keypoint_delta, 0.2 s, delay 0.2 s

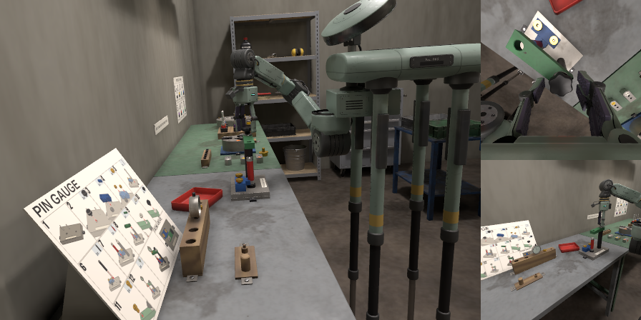R 10 217 1348, 0 100 0, -67 0 75, 57. Base. Camera 446, -2 25 97, 100 7 0

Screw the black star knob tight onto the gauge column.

R500500500525500568475500432 B500500500
